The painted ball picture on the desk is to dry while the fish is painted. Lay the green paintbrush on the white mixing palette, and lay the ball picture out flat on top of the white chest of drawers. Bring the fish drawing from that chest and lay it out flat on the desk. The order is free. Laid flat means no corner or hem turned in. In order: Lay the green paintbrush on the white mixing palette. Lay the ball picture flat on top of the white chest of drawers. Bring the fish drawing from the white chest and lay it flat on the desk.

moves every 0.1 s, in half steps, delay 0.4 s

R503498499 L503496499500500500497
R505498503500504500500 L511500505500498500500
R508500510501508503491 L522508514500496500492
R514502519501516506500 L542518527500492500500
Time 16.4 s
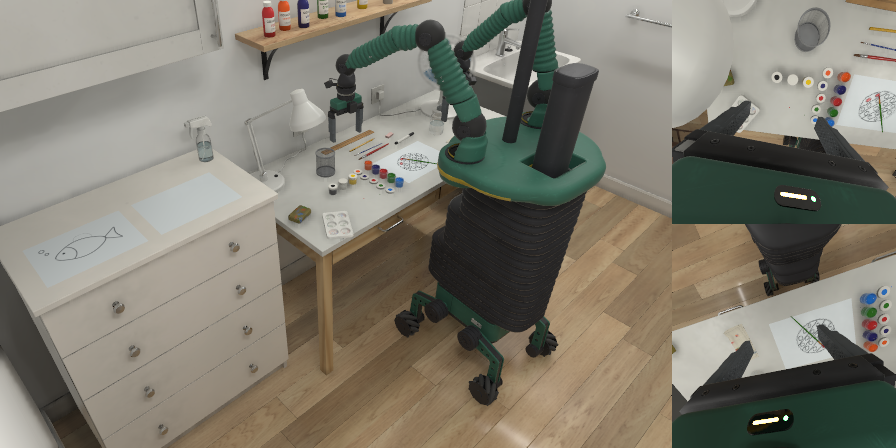C537 R622750752500600500421500439110e671630718 L511742696500600500579500561110e575639666

R521504530502526508493 L563528543500488500491
R526506538501534510500 L577536554500486500500
R526508541501536510493 L584540559499484502491
R526508541501536510500 L585542560500482500500
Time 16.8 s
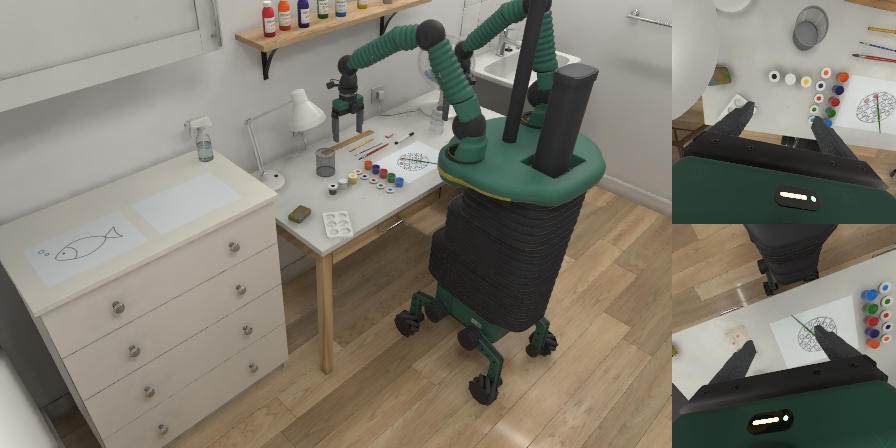C537 R623751753499600500418499442101e671630718 L514743698500600500578500563099e576639667

R526506541503536509493 L585542560502482501491
R528506542503538509500 L585544560502484501500
R526506541502538511493 L586544558500484500491
R525506542502536511500 L584542559501482498500
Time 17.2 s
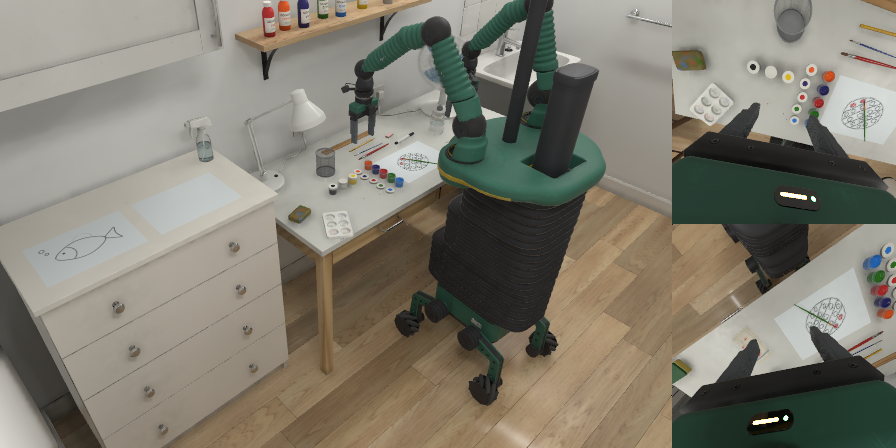C537 R627753761493600502407494464087e673630720 L529752709500600499570501571081e581638671

R525508542502536508494 L584542559501482498490
R528508542502538508500 L584542559500484500500
R526506541502538511493 L585542560502484501491
R526506541502536511500 L585542560503484499500
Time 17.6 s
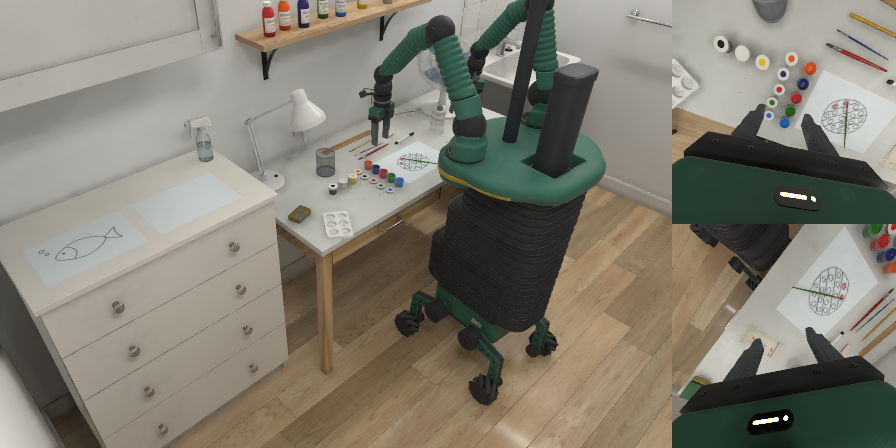C537 R633755770486599506401487491073e674630722 L547762722500600499561501580063e585639679

R528506542503536509493 L584542559503484499491
R527506543503536509500 L582544557500482500500
R526506541503538509500 L582544557500482500500
R519504529502528508500 L563530543503488499500
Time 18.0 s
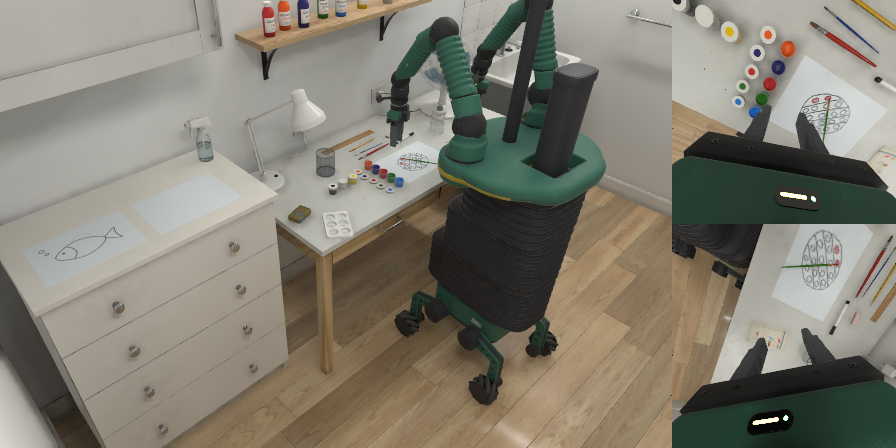C537 R638757779481598511404480518060e674631725 L565772735500600499550501587044e590644689

R510500511501512503500 L529512518503496499500e500512512
R502496501502504501493 L508500503503498499492e479504499
R505498510502512504500 L522510514501494498500e495514511
R516502527501526506493 L549526534500490500497e517530530
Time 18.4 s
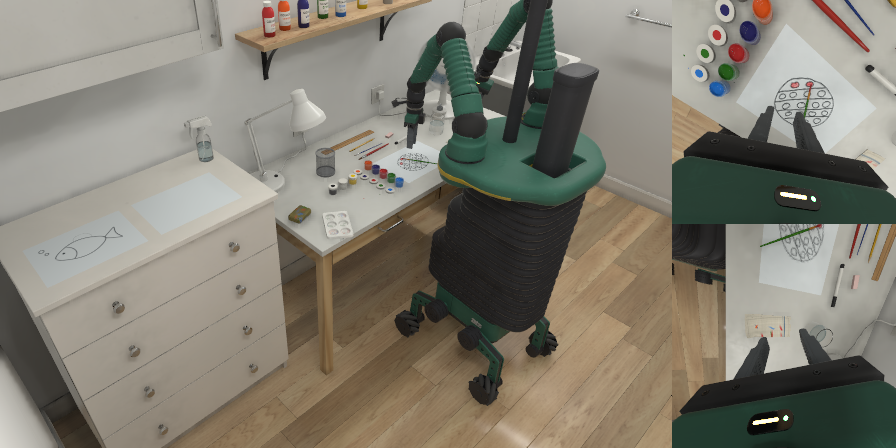C537 R643758788479596517412474540053e675632729 L580781746500600499539501592035e599651701

R526506541502534508500 L556528538500490500500e518534531
R528508544502538511493 L543520530502492501500e508526522
R526506541502536511500 L524508515
R523504534502534508500 L508500503
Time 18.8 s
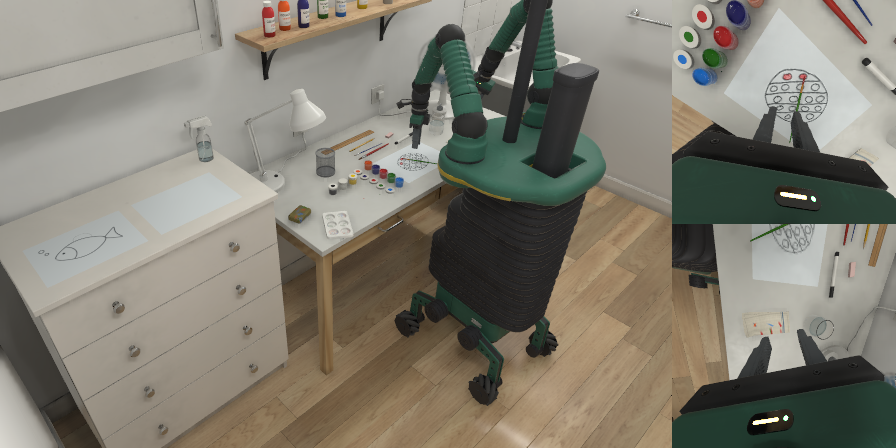C537 R645759791478595521418470549040e675632731 L587784751500600499535500594024e599654703

R517502525503526507500 L499498497501500498500
R511500516502518504500
R506498509
R503496502502504501497
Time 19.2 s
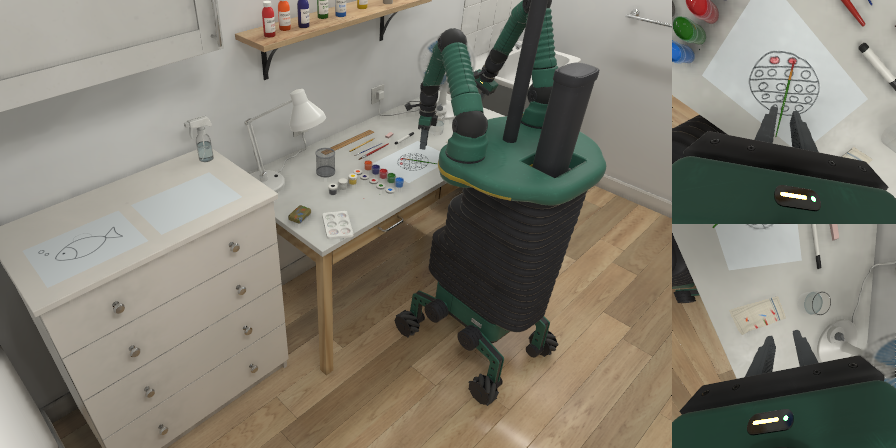C537 R651761801478594527437465569032e677634736 L595789757499600499530501595024e601659708

R501496498500500500497
R499496497500500500500
hold
hold
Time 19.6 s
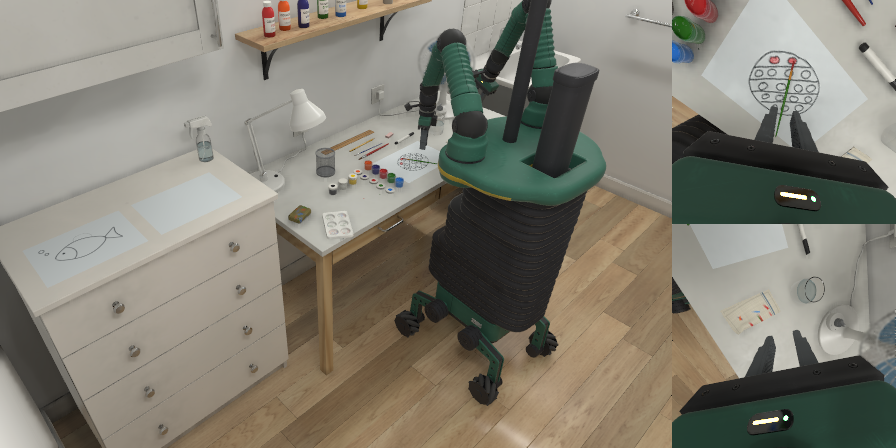C537 R653762804478593530446463575030e677635738 L595789757500600500530500595024e601659708

hold
hold
R499494494 L500494496
hold
R500494496
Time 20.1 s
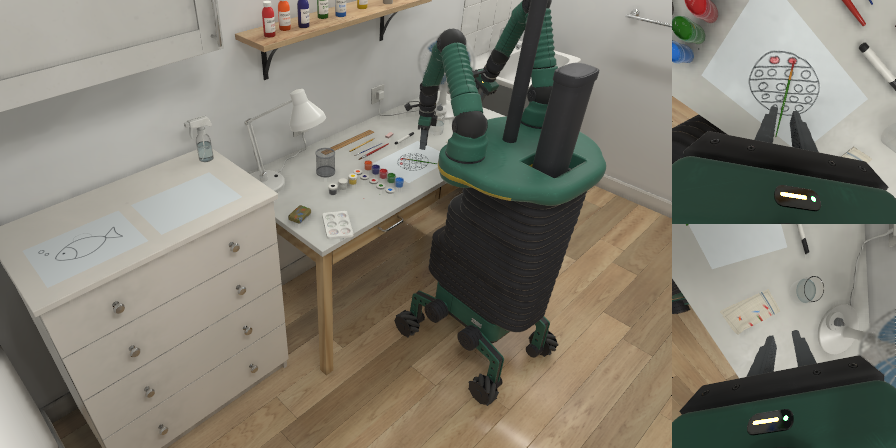C537 R653762805478593530446463575029e677635738 L595789757500600500530500595024e601659708

hold
hold
L499508497
L499522497500498500497
L498542499
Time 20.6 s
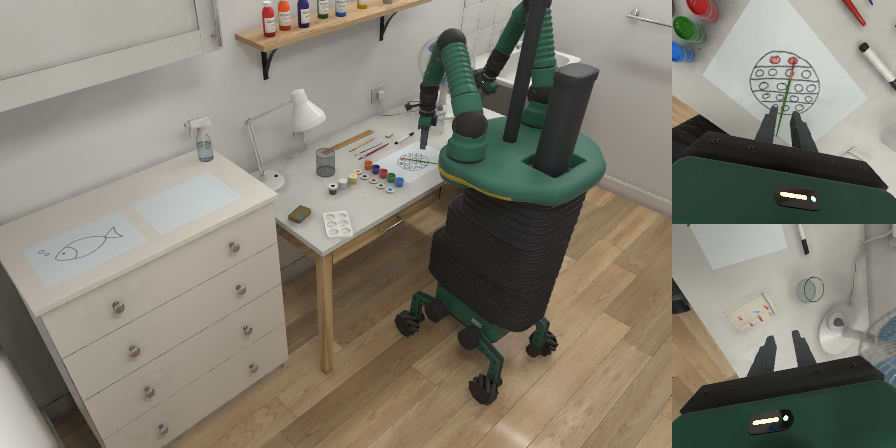C537 R653762804478593531446463575029e677635738 L595788757500600500530500595024e601659708

L498554499
R499498497 L498556499
L500548500
L499536497e491528513
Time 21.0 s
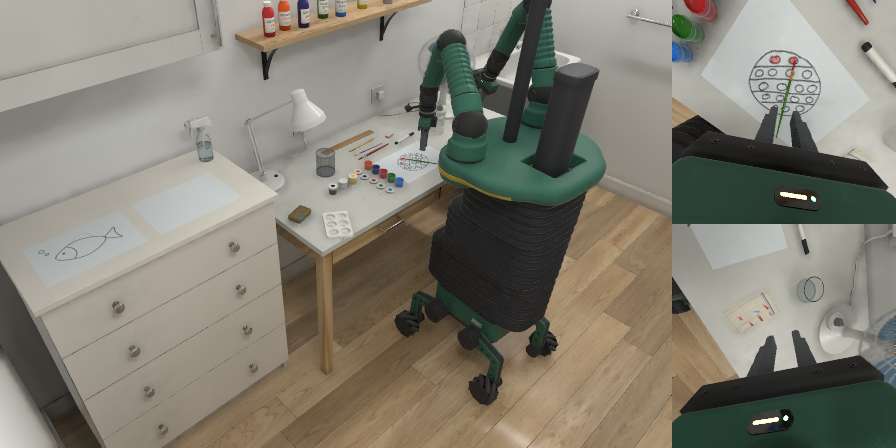C537 R653761804478593530446463575029e677635738 L595791757500600499530501595021e601661709

L499526497e492522509
L499518497e496516507
L499510497e500510504
L499504497502500501500e499504502
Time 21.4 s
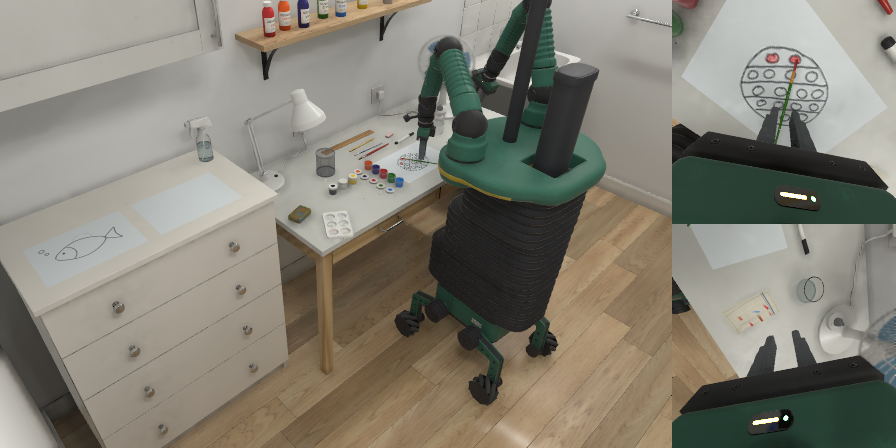C537 R653762804478593530446463575029e677635738 L594801757500600499529501596021e600669714

L499502497502500501497
hold
L499502497500500500490
hold
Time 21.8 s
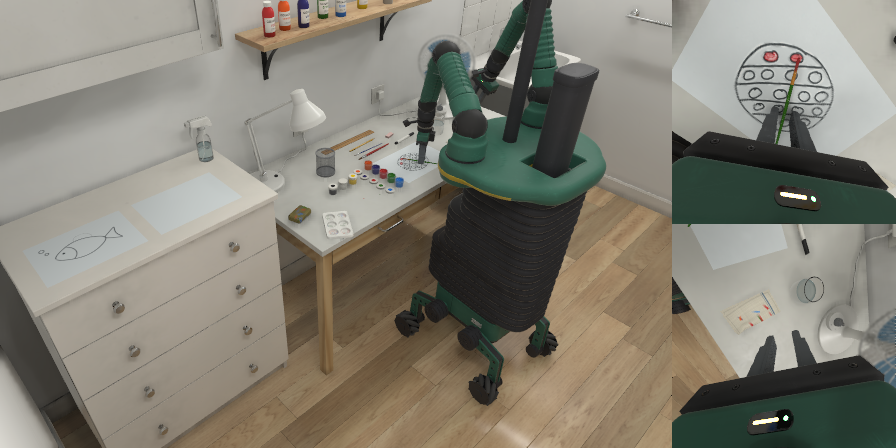C537 R653762804478593530446463575029e677635738 L595807757500600499530501596021e599672716

L499502497500500500509
hold
hold
hold
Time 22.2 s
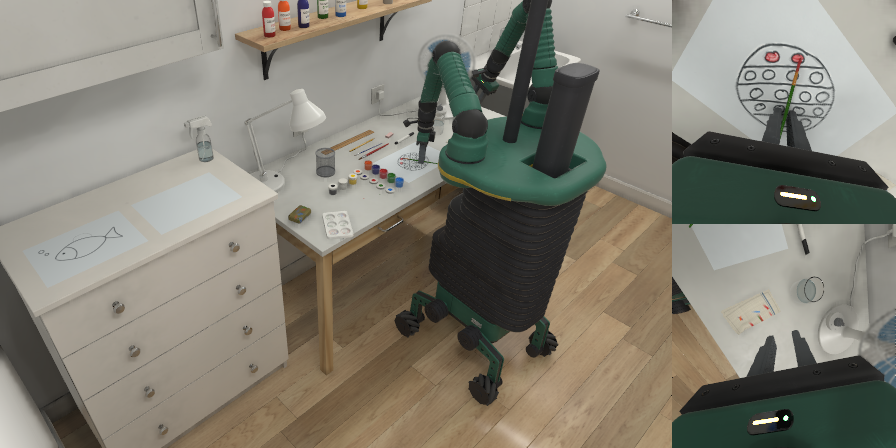C537 R653762804478593531446463575029e677635738 L595807757500600500530500596012e599672716

hold
L500500496
L500498496500500500490
L500498496500500500490
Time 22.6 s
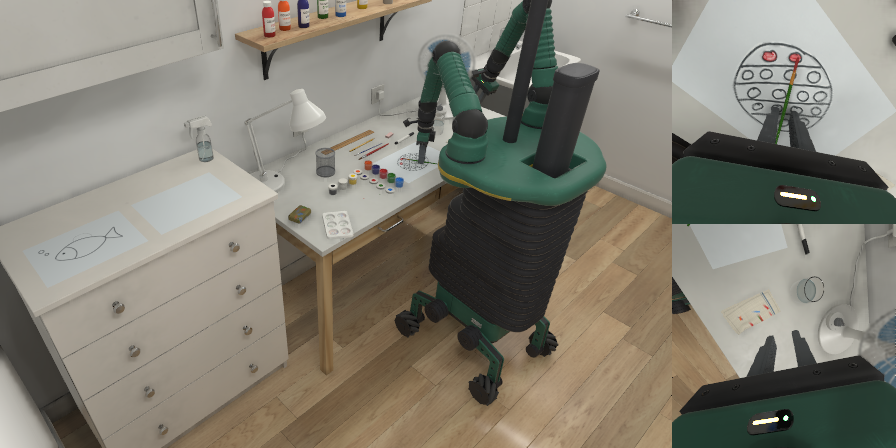C537 R653762804478593530446463575029e677635738 L595807757500600500530500596019e599672716

L499498497500500500491
L499498497
L499498497500500500495
hold
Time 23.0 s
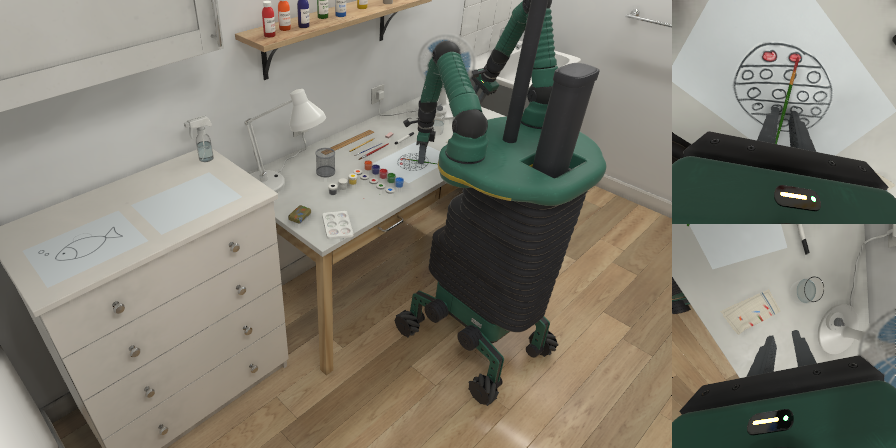C537 R653762804478593530446463575029e677635738 L595807757500600500530500596017e599672716

L499496497
L499490497
L499480497
L499464497
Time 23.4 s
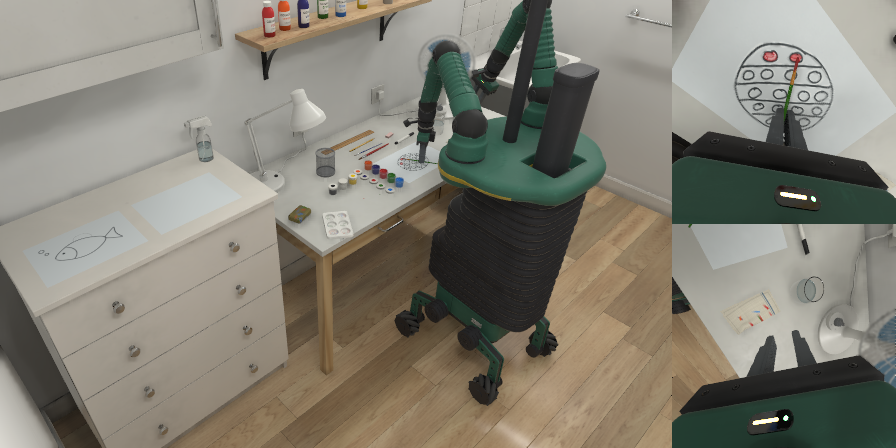C537 R653762804478593530446463575029e677635738 L595807757500600500530500596005e599672716

L499452497
L499448497
L501448498
L501460498
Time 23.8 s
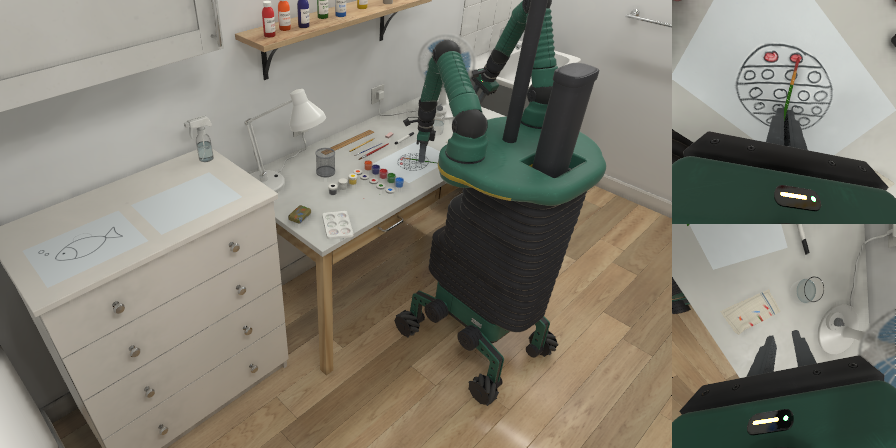C537 R653762804478593530446463575029e677635738 L595805757500600500530500596005e599671715

L499474497
L498486499
hold
hold
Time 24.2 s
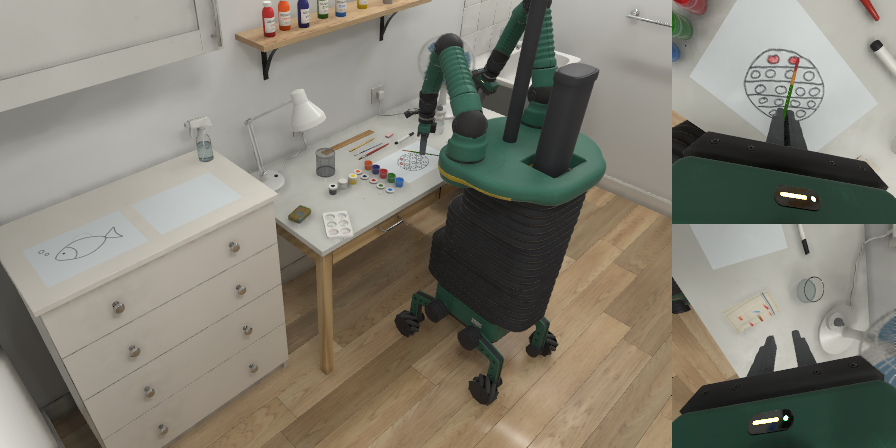C537 R653762804478593530446463575029e677635738 L595795757500600500530500596005e600663711

hold
L491496487500494500500
L481494474500488500500
L465492454501478498500
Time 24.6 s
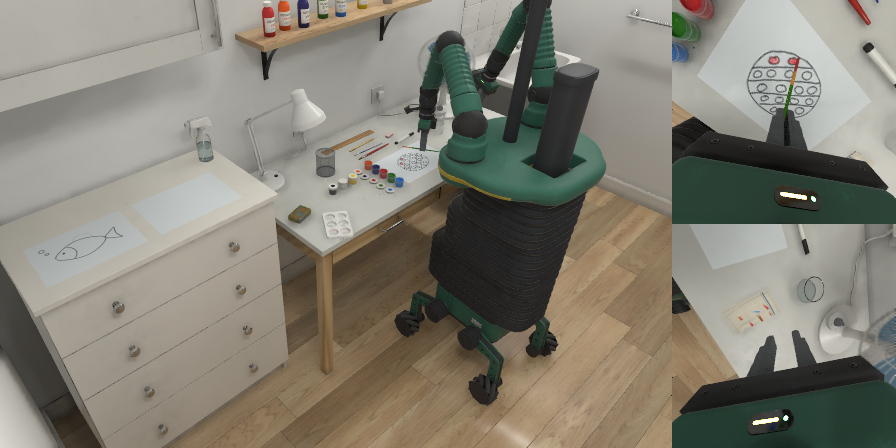C537 R653762804478593530446463575029e677635738 L595792757500600500530500596005e600661709

L452492438500470500500
L443492430500464500500
L441490426500462500500
L440490423500462500500
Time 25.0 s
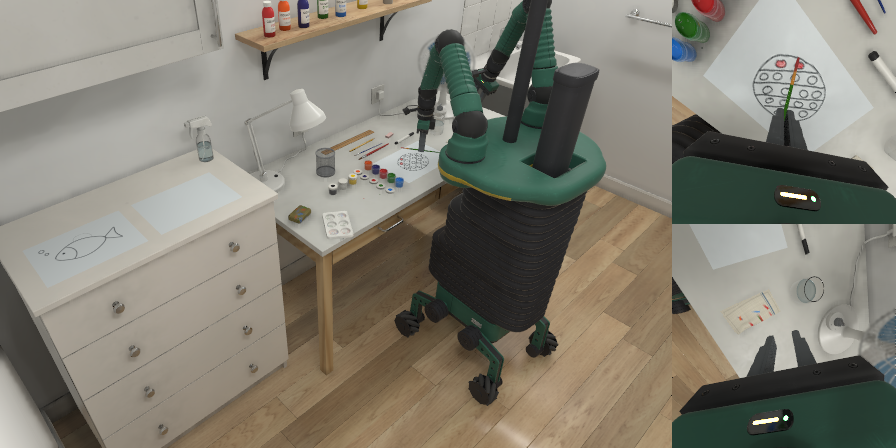C537 R653762804478593530446463575029e677635738 L592791754500600500524500597005e599660708

L440490423498462499500
L440492423498462499500
L440492423498462499500
L439490425500462500500
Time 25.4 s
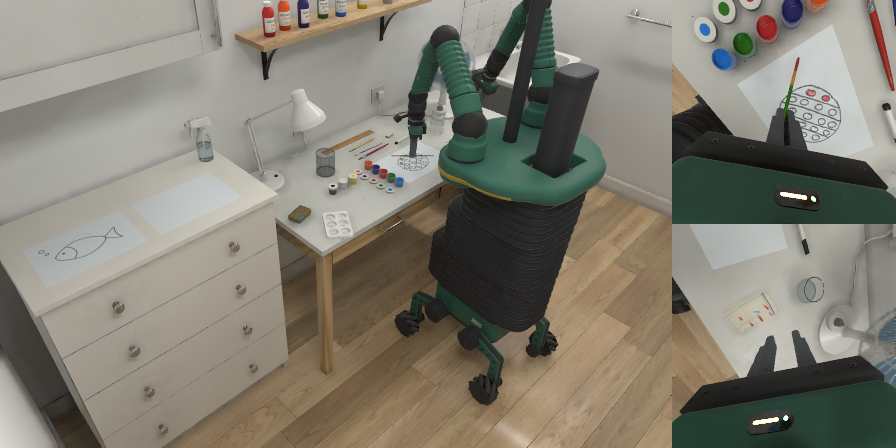C537 R653762804478593530446463575029e677635738 L580790739500600501497499600005e594654703

L440490423499462502500
L440490423499462502500
L440492423500462500500
L441494426500462500500
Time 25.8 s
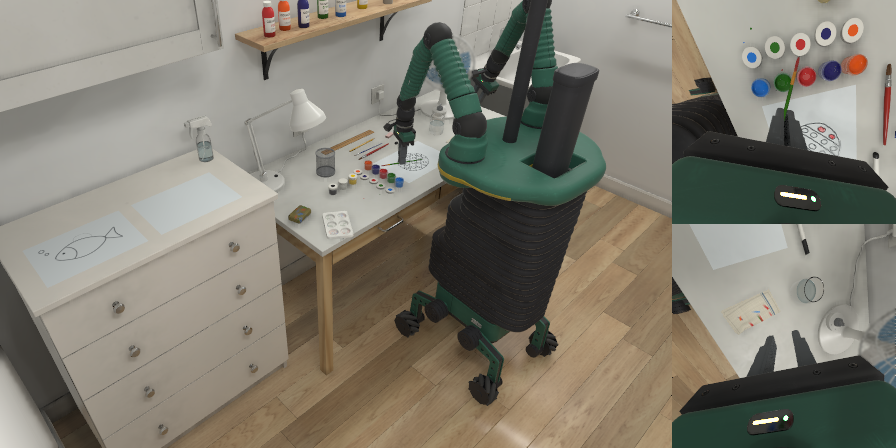C537 R653762804478593530446463575029e677635738 L569789725500600500473500596005e587650695

L439496425500462500500
L440500423500462500500
L442504424500462500500
L442508424497462501500
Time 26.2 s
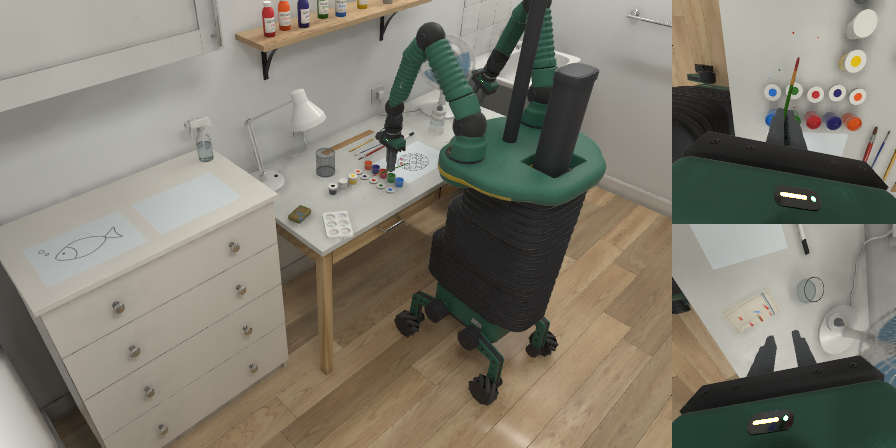C537 R653762804478593530446463575029e677635738 L554787707500600501444500583005e579647687

L439508425499462502500
L439508425499462502500
L442508424500462500500e456516457
L441508426500462500500
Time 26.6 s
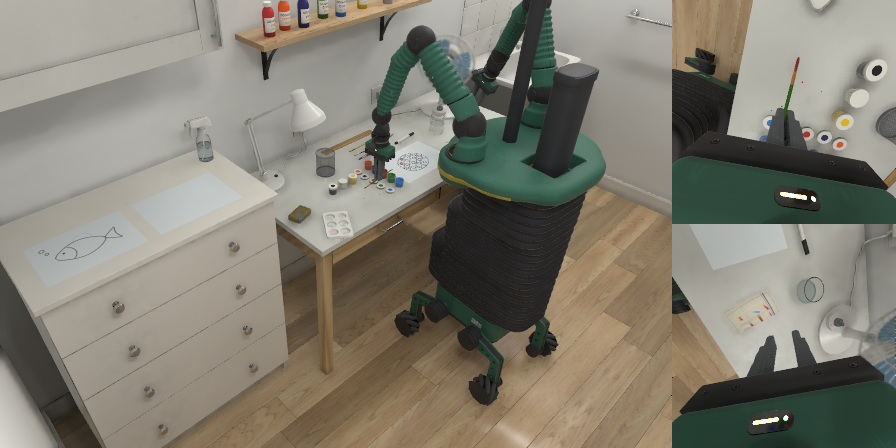C537 R653761804478593530446463575029e677635738 L542788692500600500423500564005e571647679

L442510424499462502500
L441510426499462502500
L442508424499460502500
L441508426501462503500
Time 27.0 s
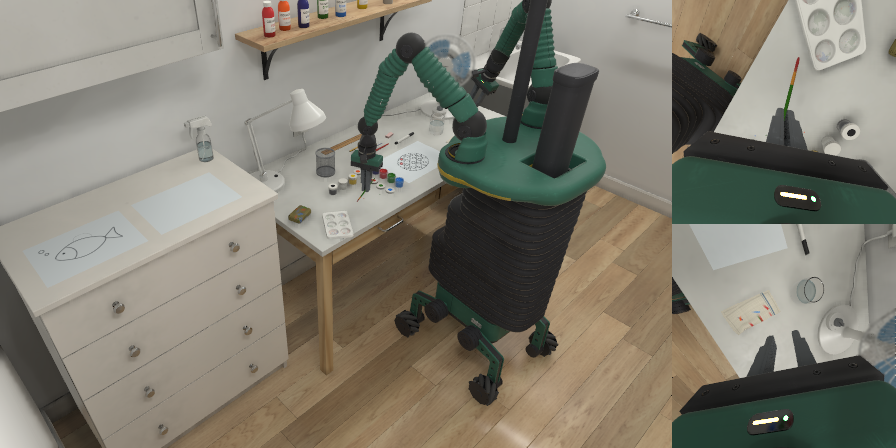C537 R653762804478593530446463575029e677635738 L529790676501600500408501539005e562650672

L442508427501462503500
L446510432500464500500
L453514439500470500500
L468520458499480502500
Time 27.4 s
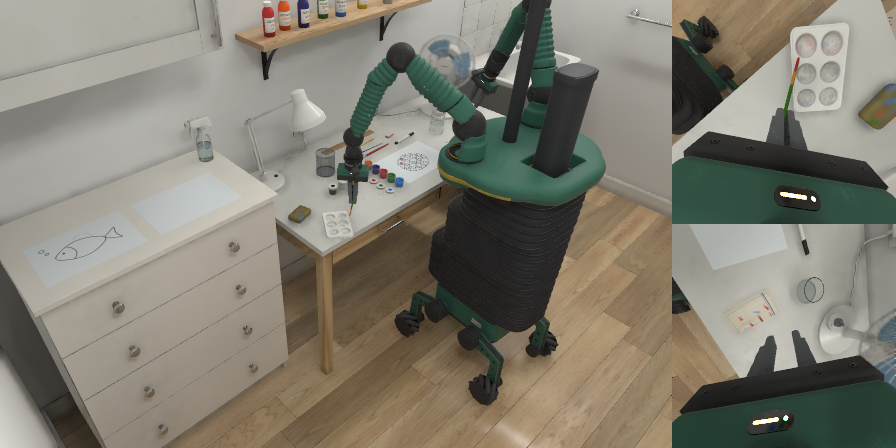C537 R653761804478593530446463575029e677635738 L516793660500600500401500511005e554655664

L483524475499488502500
L494526491
L501526498501498503500
L503520499
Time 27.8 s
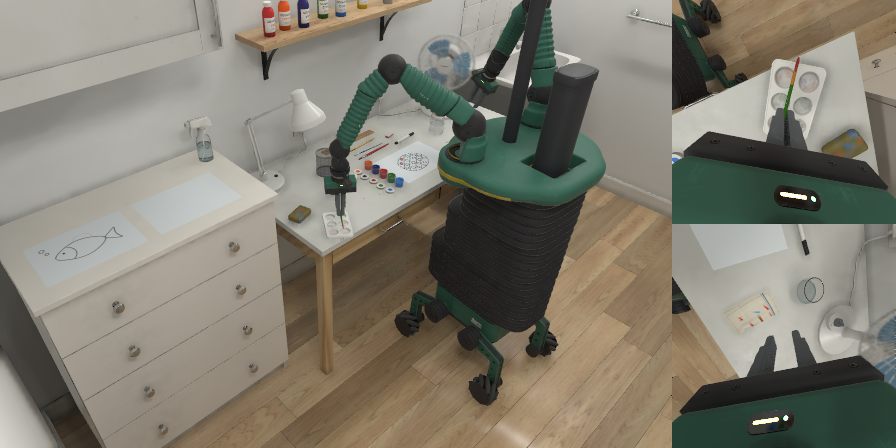C537 R653761804478593531446463575029e677635738 L506796648501600500401501489005e547662658

L503512499
L502504501
hold
hold
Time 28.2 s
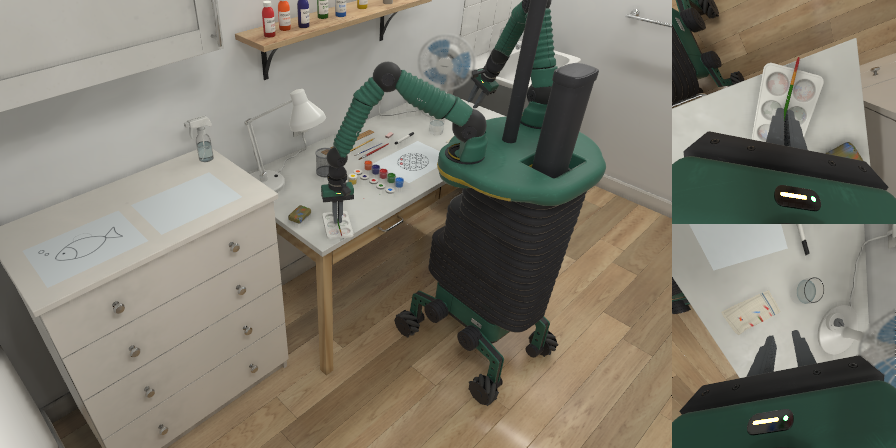C537 R653761804479593531446463575029e677635738 L503803644500600500401500483005e543668656

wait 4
L503496502
hold
hold
L503496499
hold
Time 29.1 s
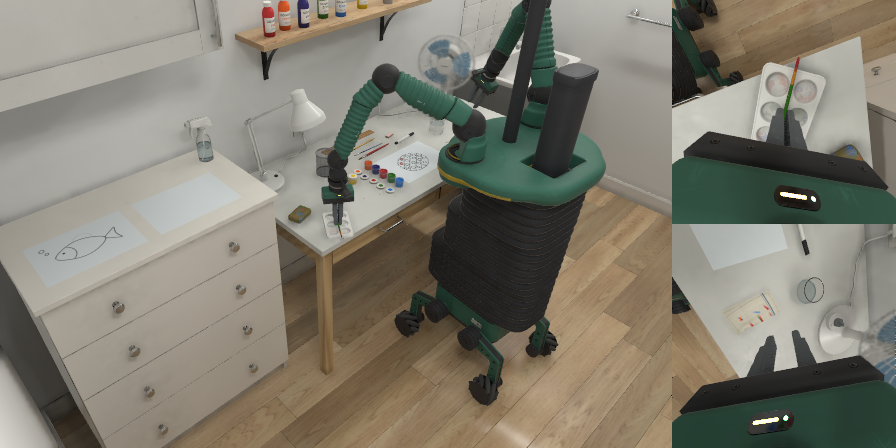C537 R653761804479593531446463575029e677635738 L503804644500600500401500483005e543669656

L503496499500500500514
hold
hold
hold
L503490499
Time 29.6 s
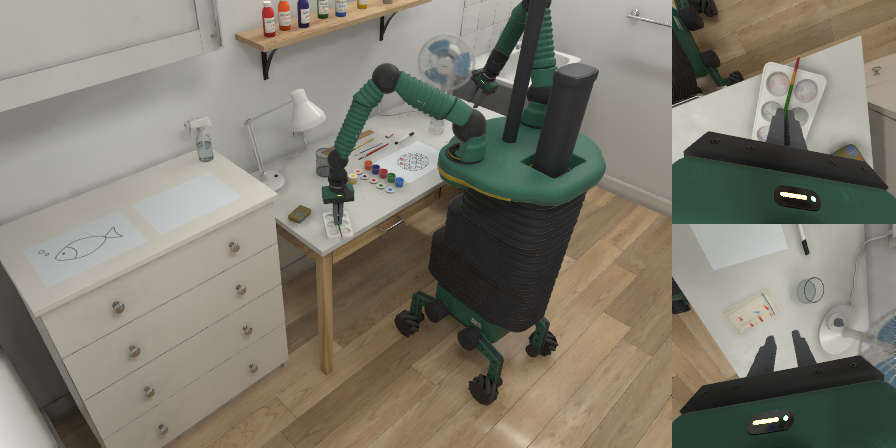C537 R653761804479593531446463575029e677635738 L503804645500600500401500483005e543669656

L503480499
L503462499
L502444497
L503426492500500504500
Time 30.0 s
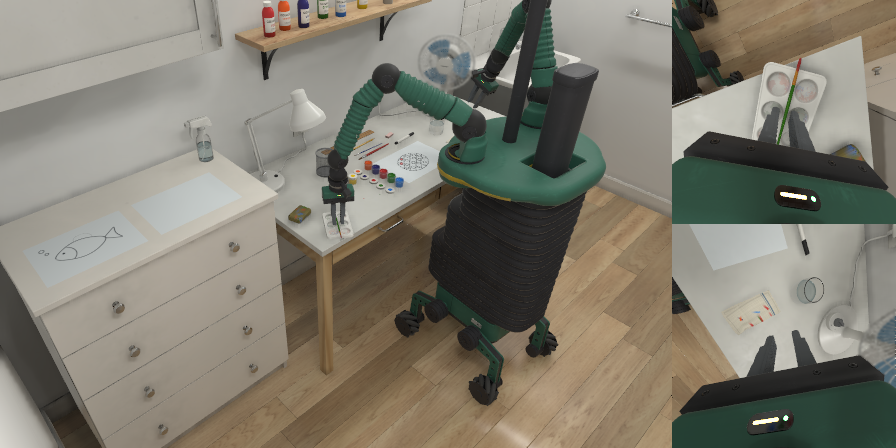C537 R653761804479593531446463575029e677635738 L503804645500600500401500483019e543669656

L504412486498502511500
L507404478497502515503
L508400472497502519500
L509398470496502521500
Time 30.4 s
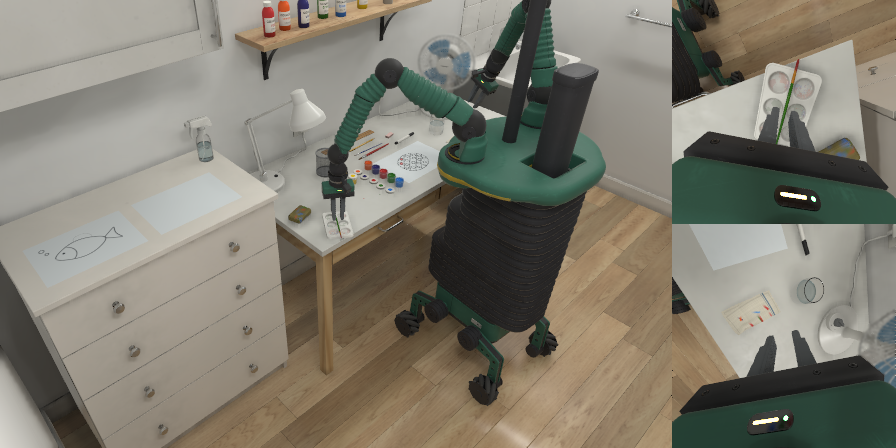C537 R652761804479593531446463575029e677635738 L503797644500600500401500483019e546664657

L509398468498500522500
L506398468498500522504
L507396467496502521500
L507396467495502523500
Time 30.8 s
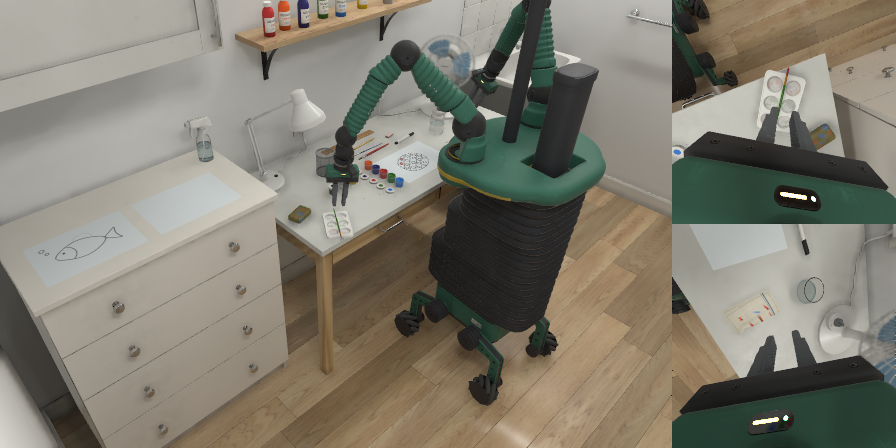C537 R653761804479593531446463575029e677635738 L504778640488599499402488485022e558648655

L509396468495500523500
L508400469496500521504
L505404470497502519500
L505420474498502518500
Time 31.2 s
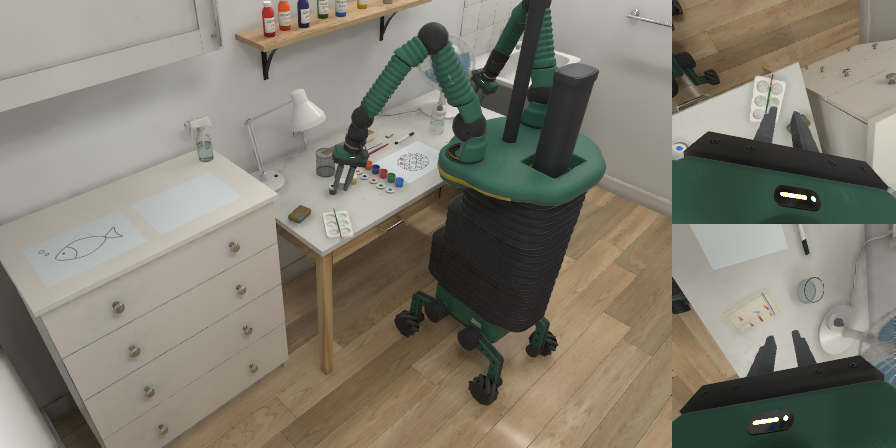C537 R653761804479593531446463575029e677635738 L505756634472596496405471486026e578635651

L503444481497500512500
L503468488498500506500
L500486496
hold
